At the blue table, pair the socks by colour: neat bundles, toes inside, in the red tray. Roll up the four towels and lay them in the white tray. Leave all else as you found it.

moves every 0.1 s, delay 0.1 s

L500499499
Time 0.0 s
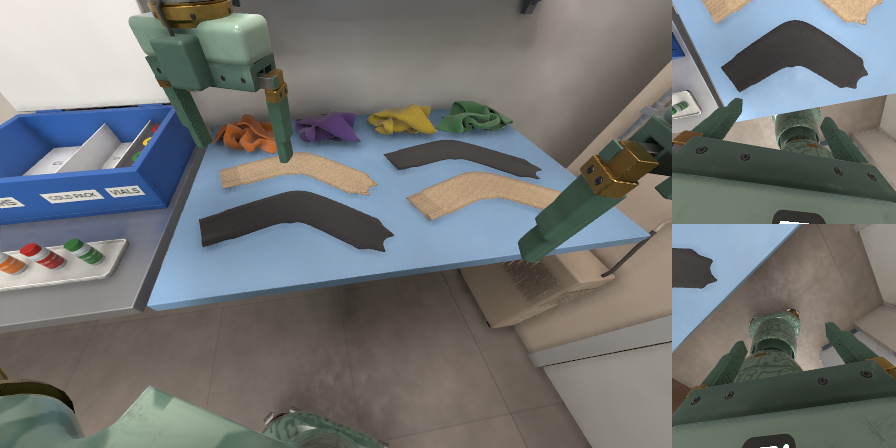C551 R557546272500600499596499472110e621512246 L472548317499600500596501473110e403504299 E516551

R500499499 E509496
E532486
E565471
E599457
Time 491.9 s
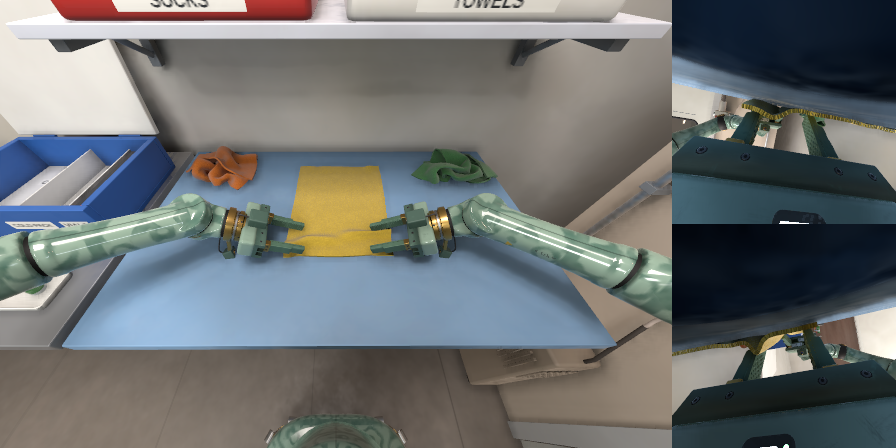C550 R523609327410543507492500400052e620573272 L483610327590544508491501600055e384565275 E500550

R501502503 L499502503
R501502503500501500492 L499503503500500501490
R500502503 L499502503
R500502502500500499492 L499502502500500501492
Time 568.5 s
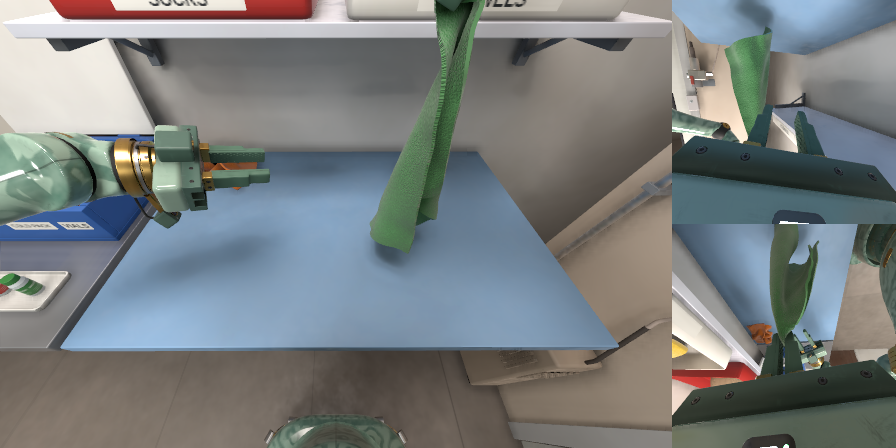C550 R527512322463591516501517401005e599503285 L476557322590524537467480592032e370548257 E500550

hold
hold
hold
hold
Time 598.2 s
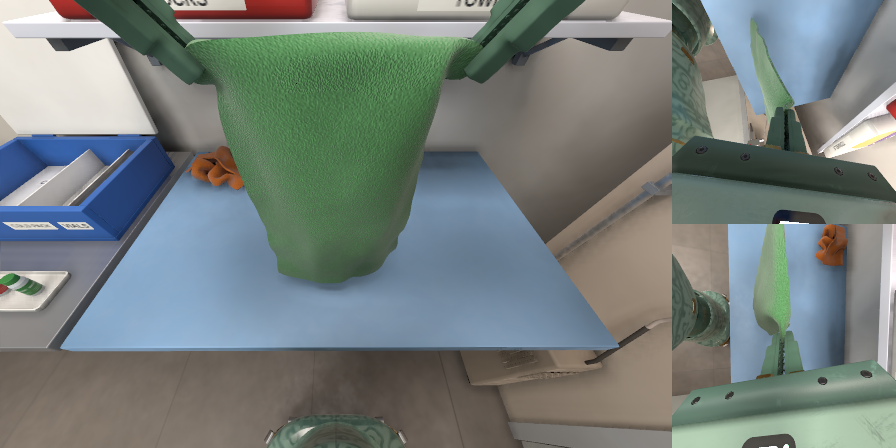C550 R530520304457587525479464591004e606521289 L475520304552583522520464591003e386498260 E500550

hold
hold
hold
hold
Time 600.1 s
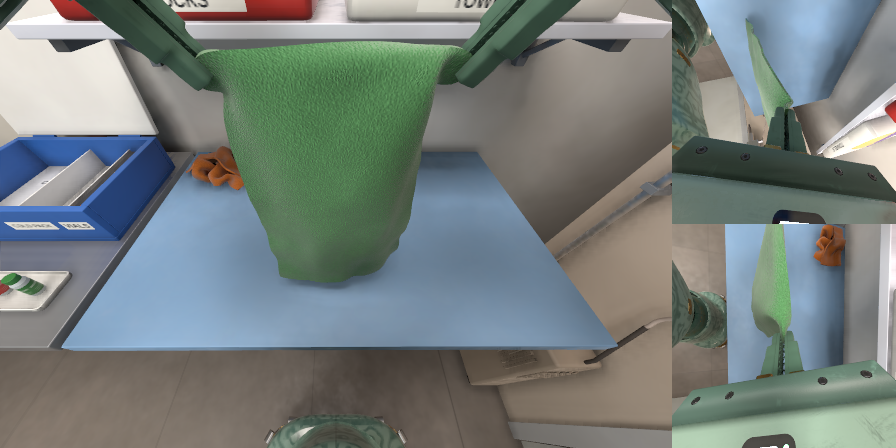C550 R529523307457586526479462590004e607523290 L475523307552582523520462590003e386501263 E500550

R501526534505504502500 L500525535505496498500
R501528537506504502500 L500528538506496498500e499512511
R500533536506505502500 L499533536506495498500
R500537533506505503500 L499537532506495498500
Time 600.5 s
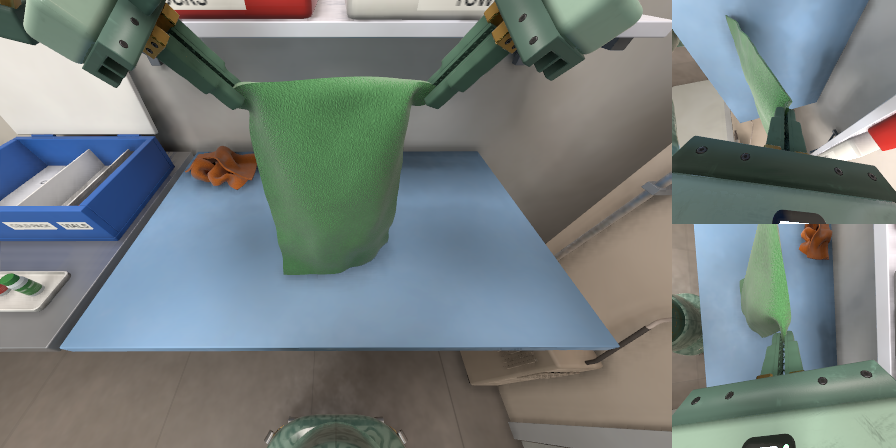C550 R529533321456584533485457589004e608532291 L475533321552579531514456589003e386506268 E500550

R500540530506505503500 L499540530506495497500
R501541529506505503500 L499540529506496497500
R501542527505504502500 L499541527505496498500
R500543525503503501500 L500542526503497498500
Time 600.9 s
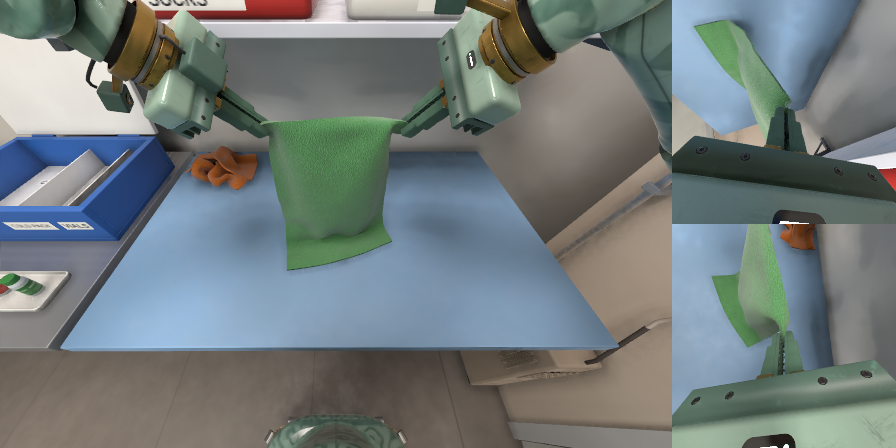C550 R529550334456579543493450586004e610546290 L475550334553575540506449586003e385514273 E500550

R500543524502502501500 L500543525
R500543524 L499544525
R501543525 L499543525e508518515
R501543526 L499542526501499500500
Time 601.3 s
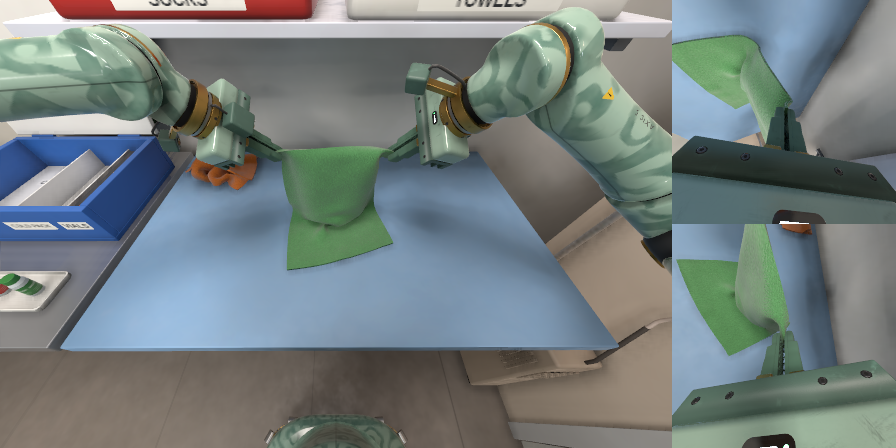C550 R529568345456577546496447585004e610558288 L475568345553573543504448585003e387523279 E500550

R500543527 L499541527
R500542527 L499541528
R500538531 L500538531
R501533535 L500533536
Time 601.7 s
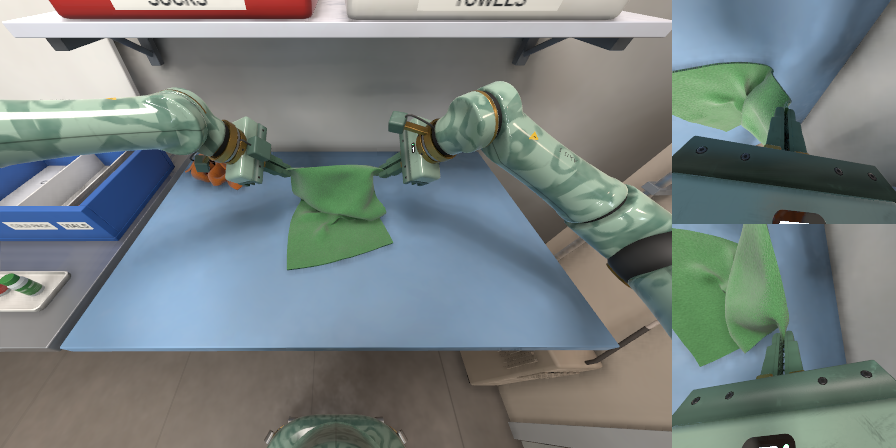C550 R529586356455577545496447585004e606567288 L475586356553573543504448585003e392532286 E500550

R501530539 L499529540
R500528541 L499527542
R500524543 L499524544
R500520543 L499520545502499500500
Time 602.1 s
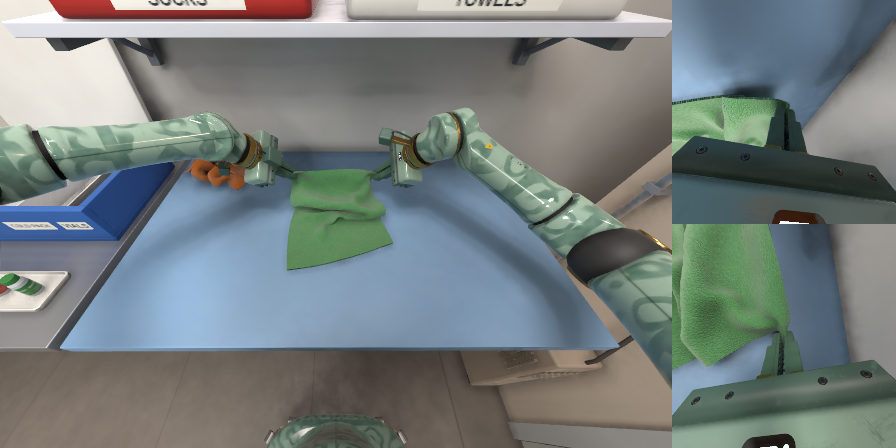C550 R529600372455577545495448585004e597572292 L475600372553574542504448585003e401542294 E500550

R500515536 L499515538
R500510527 L500510527
R501503515 L500504514
hold
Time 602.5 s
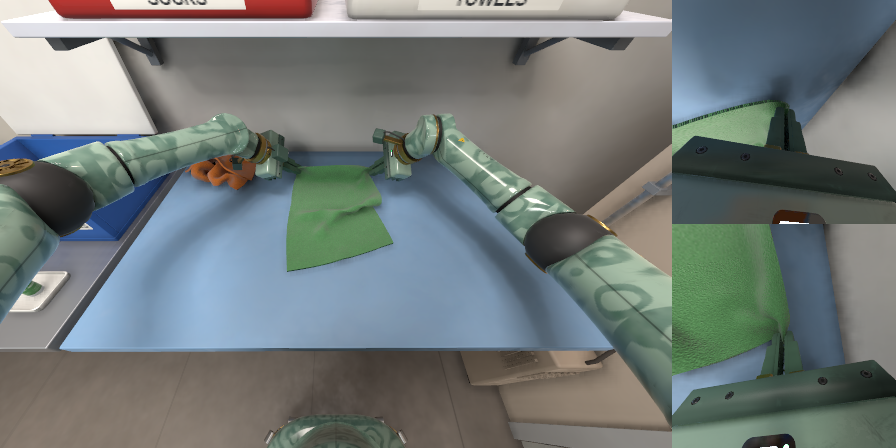C550 R529608387455577545496447585004e584571297 L475607387553573543504447585003e414552299 E500550

hold
hold
L500499500
hold
R500499504502500500509 L500499504502500499500
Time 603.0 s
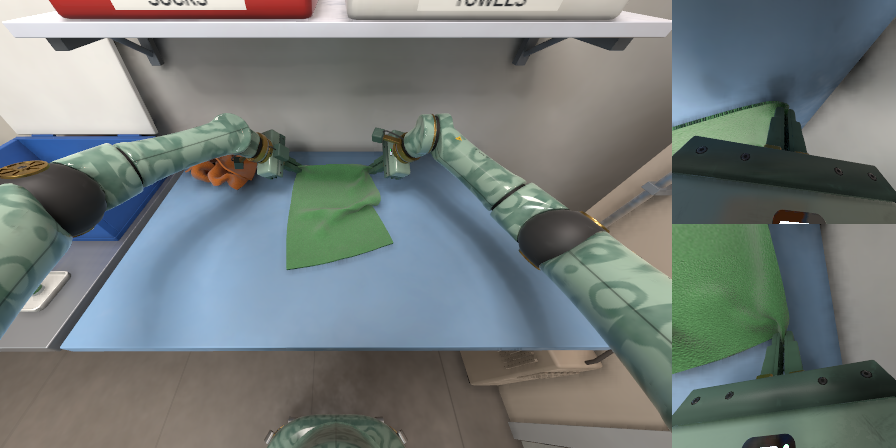C550 R529608389455577546496447585004e583570298 L475608388552573544504447585003e416553300 E500550

R500498513505500500500 L500498510505500499500
R500498519507501500490 L500498516507499499500
R499498521508501499500 L500498518508499500500
R500498521509501499500 L500498517508500500500
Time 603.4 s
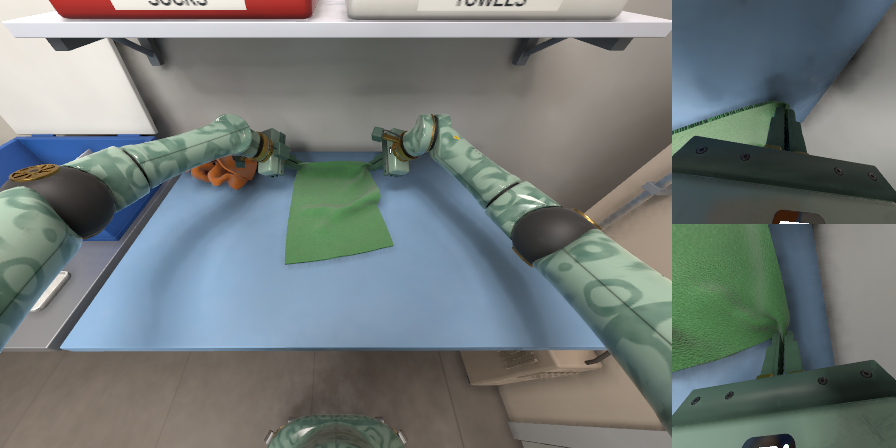C550 R529607393455574550496442582004e580570299 L475607392553570548503442582003e418555301 E500550

R499497521509501500500 L500497517509500500500
R500498516507500500500 L500498513507499500500
R500499508 L500498507
hold
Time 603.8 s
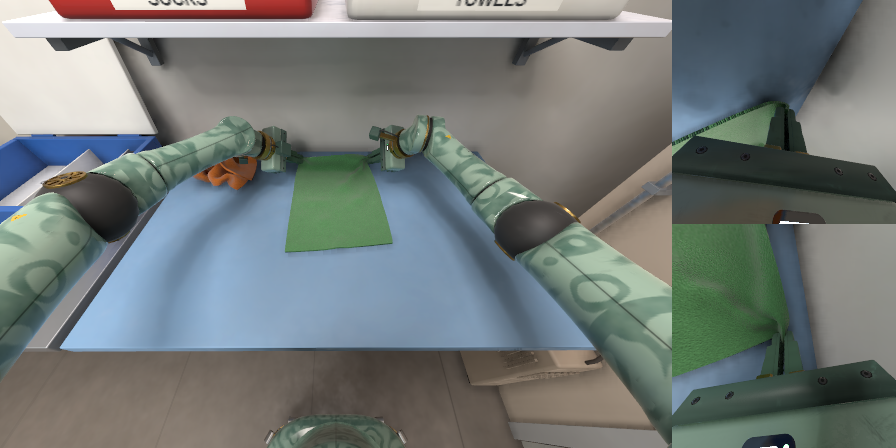C550 R529607402456568558496434575004e573568301 L475607399553565555503434575003e423558301 E500550

hold
hold
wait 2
R500499500500500500520 L500499499500500500521
hold
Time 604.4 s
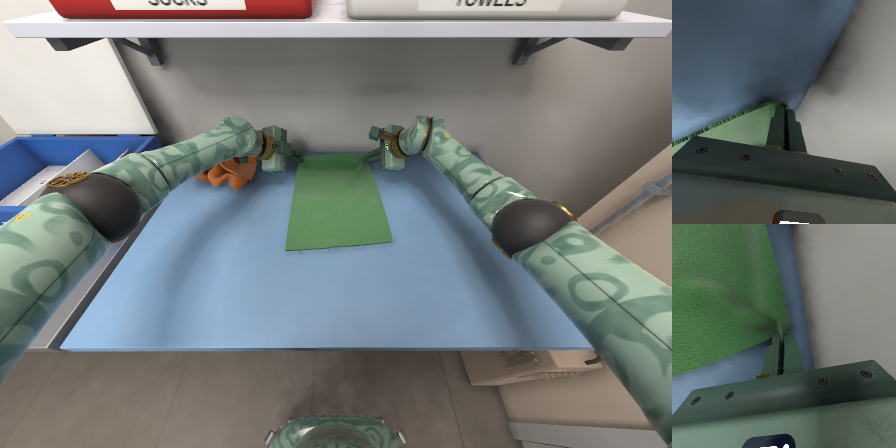C550 R529607403456568559496433574004e573568301 L475607400553564556503433574003e424558302 E500550

hold
R500499499
R500498499500500500504 L500498500500500500504
R502494500 L498493500
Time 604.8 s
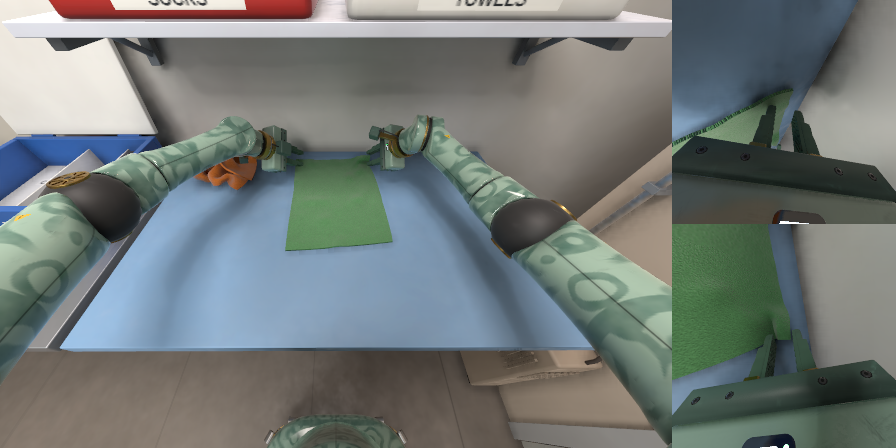C550 R529607403456568559496433574024e572568301 L475607400553564556503433574024e424558302 E500550

R504487500500500500504 L496487500500500500504
R509477492 L490479492
R513472482 L486474482500501499503
R510478476500499502500 L490479476498501497500e465483489
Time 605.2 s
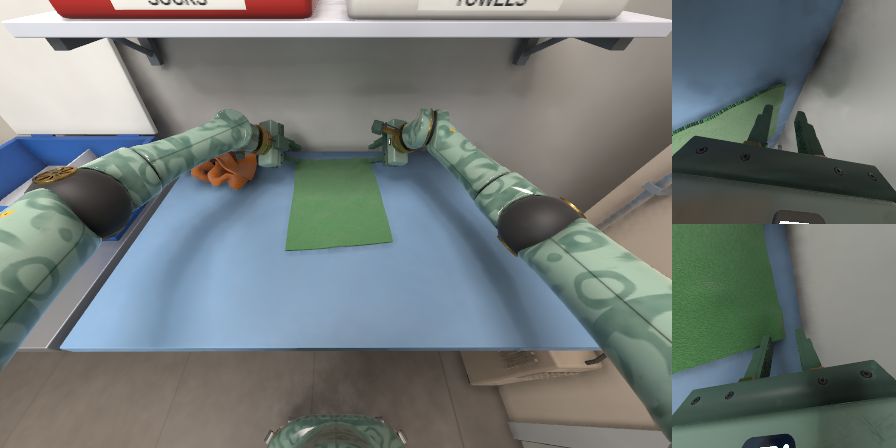C550 R530603403456568559496433574032e576567301 L474603400553564556502433575032e420555301 E500550

R503487475499498503500 L499489476496501494505
R499491474498498504500 L506494474493500492500
R498490471497497505500 L507494471492500490505
R498487466497496506500 L507492466491501489500
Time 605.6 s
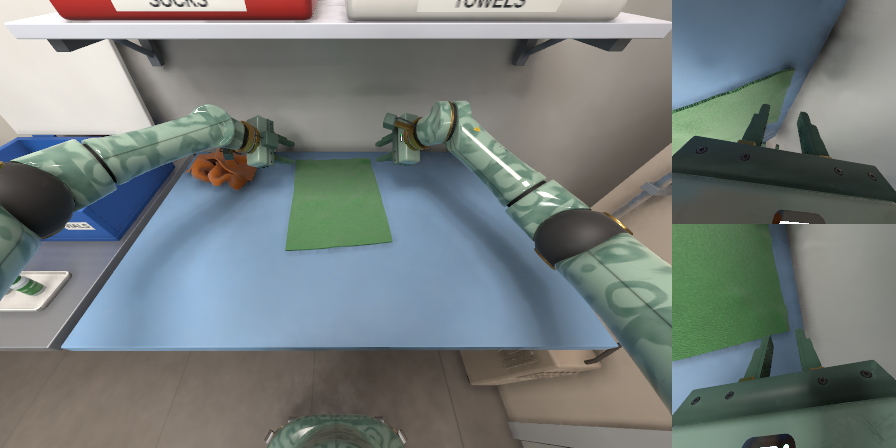C550 R533596393454567558497434575032e589570296 L471597391556563553499436577040e407550297 E500550

R498487463497496506500 L508493463490501488506
R498487460497496506500 L509494461489501488500
R497487459496496506500 L509496460488502488506
R497488458496495506500 L509498459488502488500e481502486
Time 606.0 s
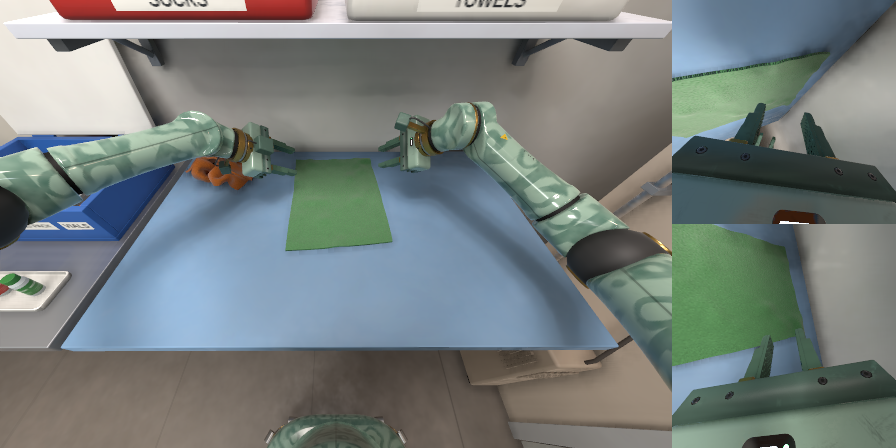C550 R532591379446566553498436577032e600573290 L474594377566560545490447584051e398550291 E500550

R497489457496495507500 L509500458487502488506
R498489458496495507500 L509503458487502488500
R498490458496495506500 L510505459487502489505
R497491460496496506500 L509507461487502490500
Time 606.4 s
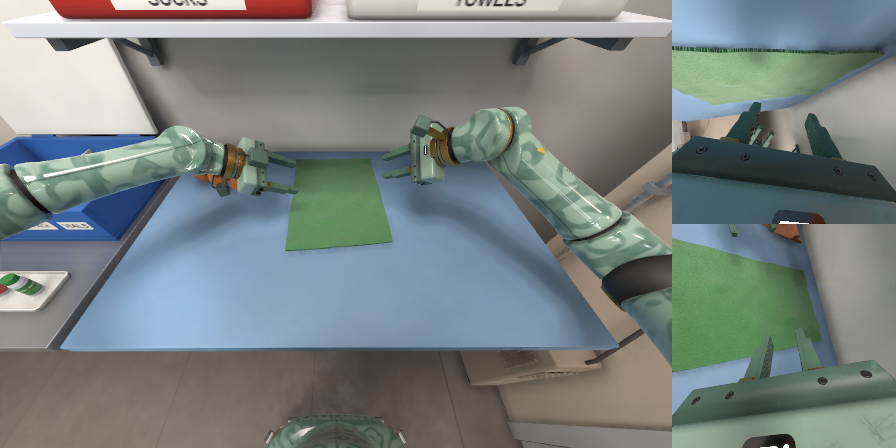C550 R531585359437563546499441580032e609575282 L478593358578554533483468593063e390552285 E500550

R497492462496496506500 L508508463487502491504
R498493464496496505500 L508508465488502491500
R498494468497496505500 L507508468489502492503
R498495472497496504500 L506508473490502494500
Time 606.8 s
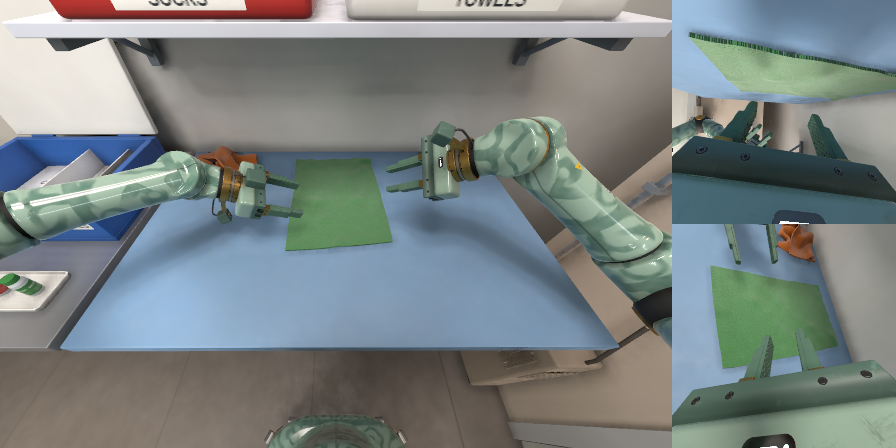C550 R530582343430560539499445583032e616576275 L482596342585548522482487598072e386556279 E500550

R498496477498497504500 L505506478492502495500
R500497486 L503503487
R500499494499499501500
hold
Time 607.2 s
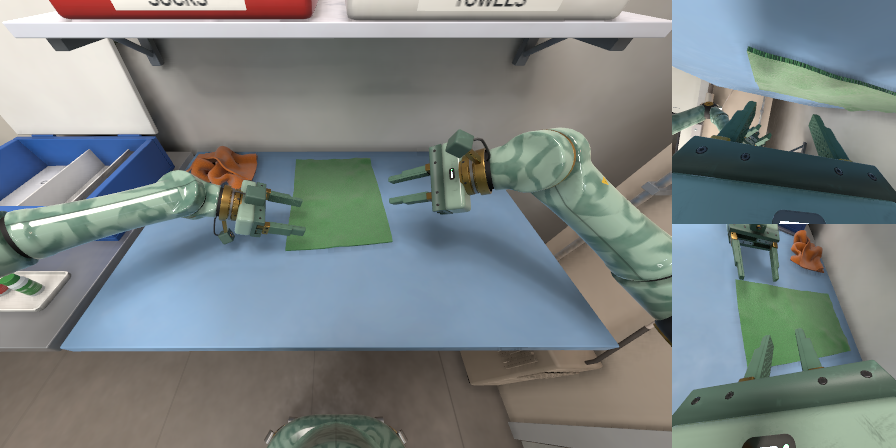C550 R530580334426557535499447585032e619577270 L483599334589544515483499599075e384559276 E500550

hold
L500499499
R499499499
R497498498499499501500
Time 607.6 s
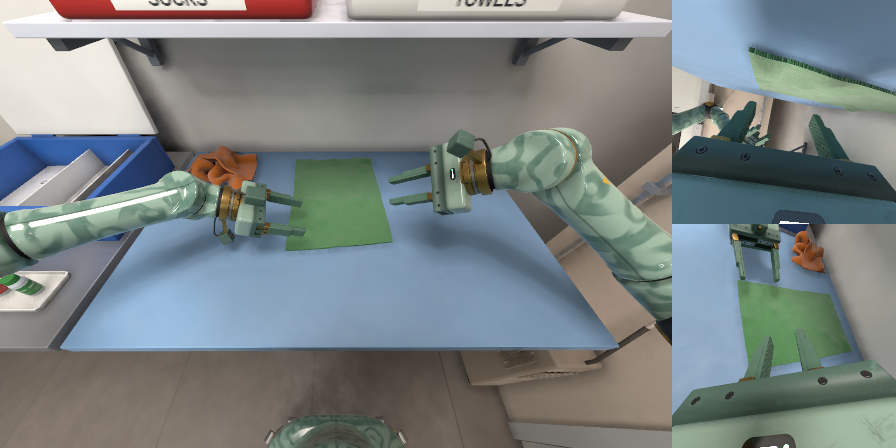C550 R530580334425557534499448585032e619577270 L484599333589544515483500599075e384559276 E500550

R495497496498499503500
R493496495497498505500e500500500
R491494493497497506500e501498501
R490492492496496507500e500498501
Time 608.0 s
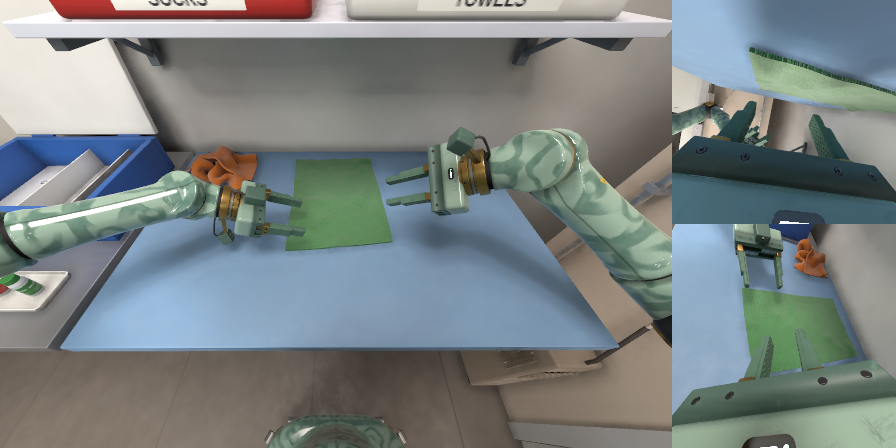C550 R527579332422555530499450587032e619577270 L484599333589544515483499599075e384559276 E500550

R488491490494496509500e500499501
R486488489493496511500e500499501
R486486489492495513500e500499502
R485483489491495514500e499498502
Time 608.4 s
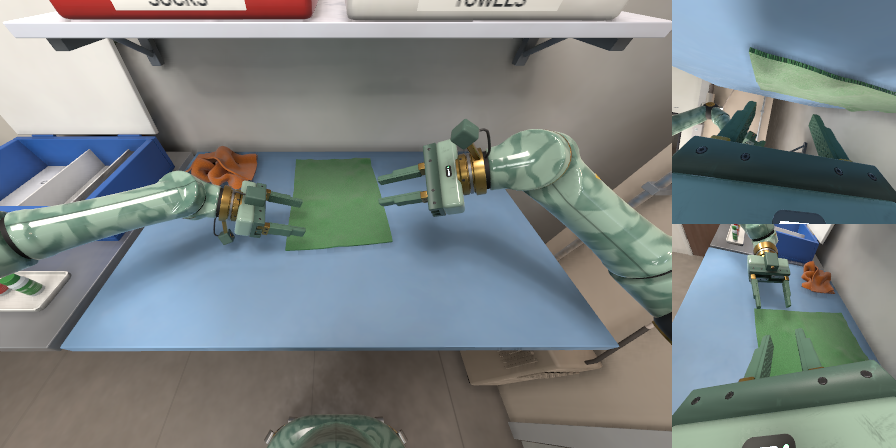C550 R523576329415547523500457590032e619577271 L484599333589544515483500599075e384559277 E500550

R486481489489496515500e499498502
R486478490488497517500e499498502
R488476492487497518500e500498502
R490473496485498519500e499498503
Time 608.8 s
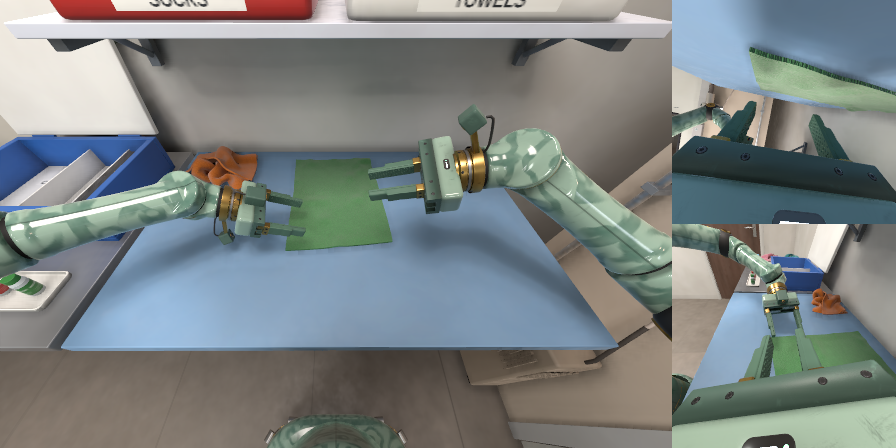C550 R516567324404527510503475597032e618576272 L484599333589544515483499599075e384559277 E500550

R492471499483499520500e499498503
R494470503482501521500e499498503
R497470508481502521500e499498503
R500472513479503520500e499498503
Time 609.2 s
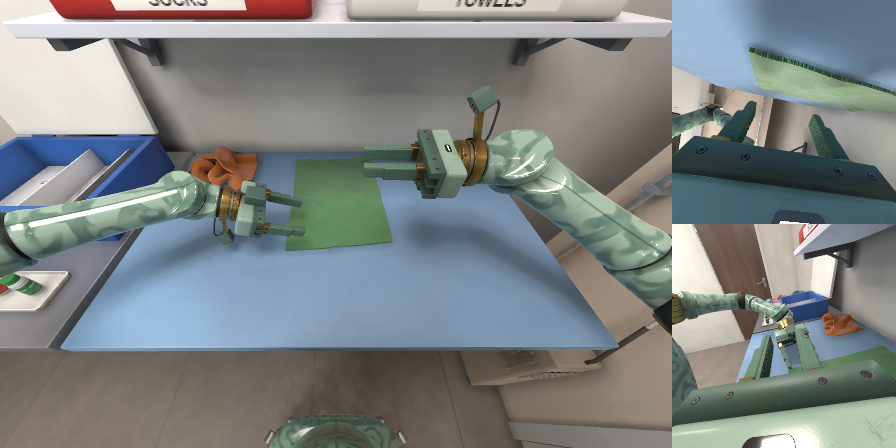C550 R513555325400501507507502600032e618574273 L484599333589544515483499599075e384559276 E500550

R503474519477505520500e499498503
R506478525475506519500e499498503
R508484530473507518500e499497503
R510490534471509517500e499497503
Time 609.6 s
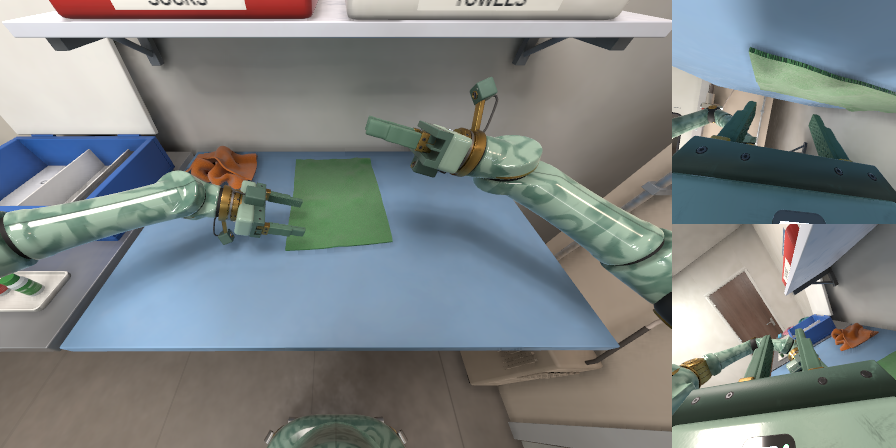C550 R515545334404477518509538592032e618573275 L484599333589544515483499599075e384559276 E500550

R512497537470510516500e499497502
R514505540468510514500e499497502
R514513540467510513500e499497503
R514521538466510511500e499497503
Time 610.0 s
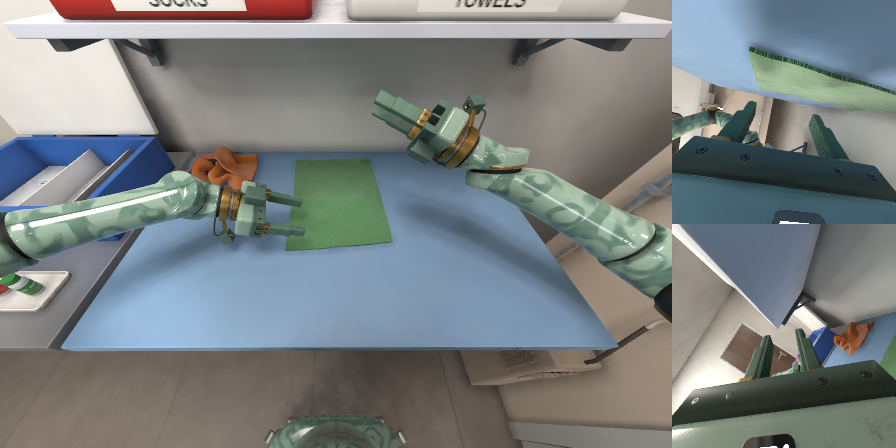C550 R520545351414472543507576564032e617571276 L484599333589544515483499599075e384559277 E500550

R514529534466509509500e500497502
R513535530465509508500
R512540524464508506500
R510543517464506505500e500494503
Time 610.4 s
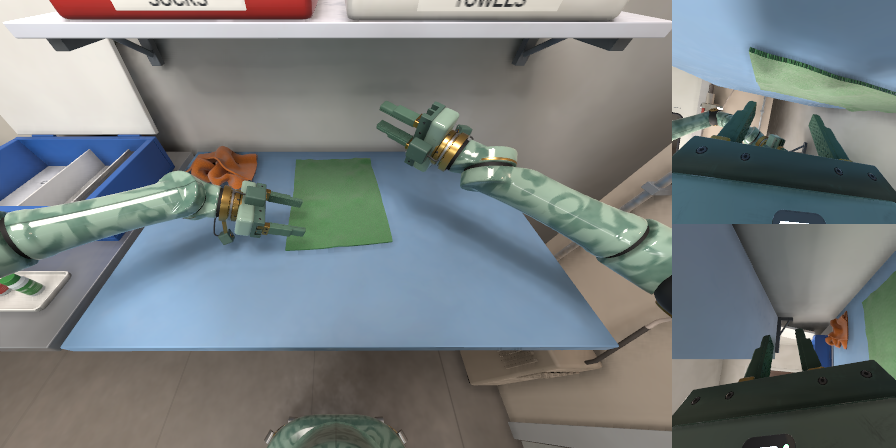C550 R525556363423486562502597524032e617570278 L484599333589544515483499599075e384559277 E500550

R508545510465504504500e500495502
R505545502465503504500e499497503
R503543496466502504500e499496503
R501540490467500503500e499496503
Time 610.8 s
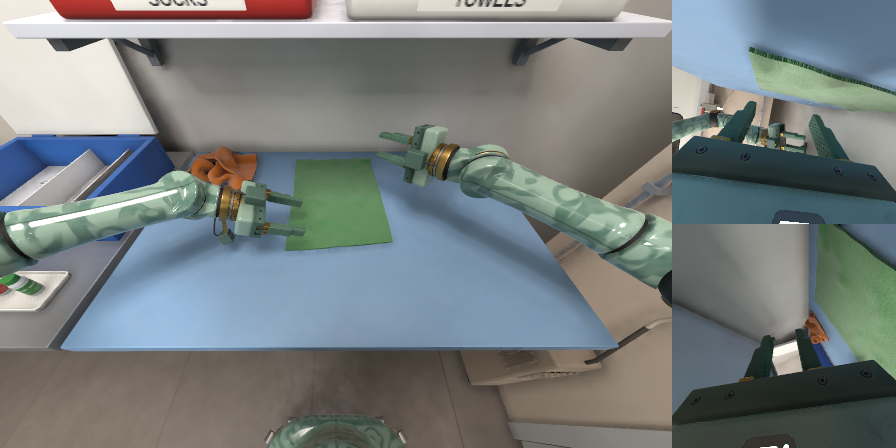C550 R528577368428519567495594467032e617567279 L484599333589544515483500599075e384559276 E500550

R499536485468499503500e499495503
R497531480469498504500e500495503
R497526477471497505500e500495502
R496521476473496505500e500495502
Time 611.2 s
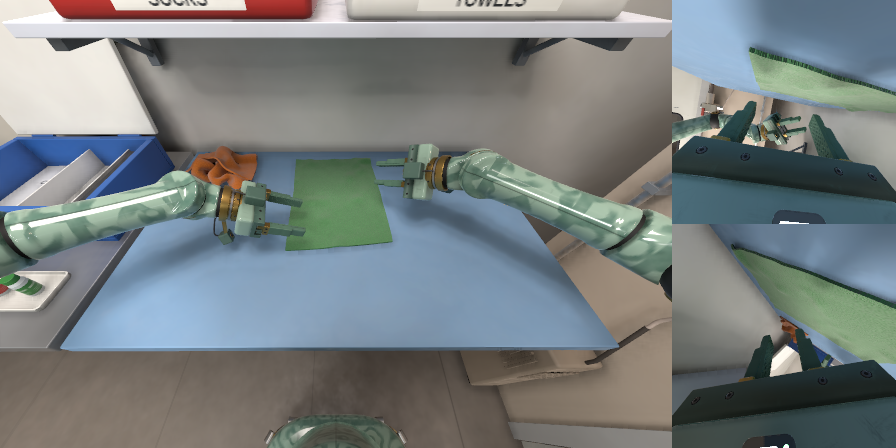C550 R528592361425543551491569428032e617565280 L484599333589544515483500599075e384559276 E500550

R495515475475495505500e499495502
R494511474477495505500e499496502
R495506476479495505500e500496502
R495503477481495505500e500497502
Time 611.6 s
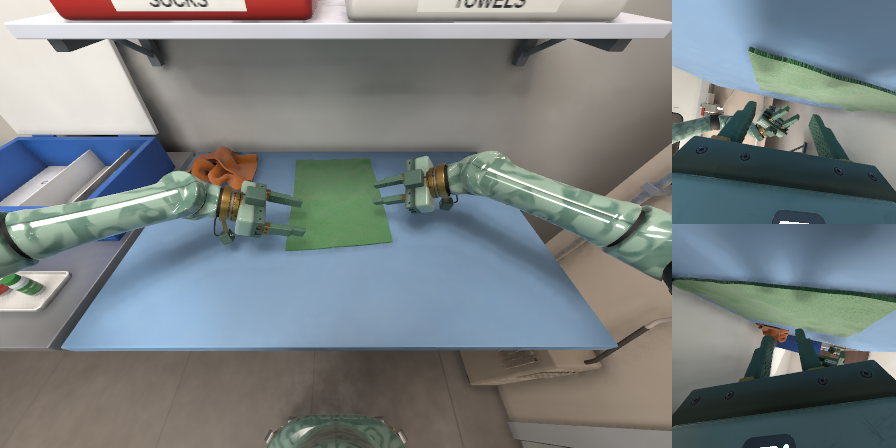C550 R526598352420551531492542410032e617564280 L484599333589544515483499599075e384559276 E500550

R496500479484495506500e500497502
R496497481486496506500e500497501
R497496483487496505500e499498501
R497496486489496504500e499499501
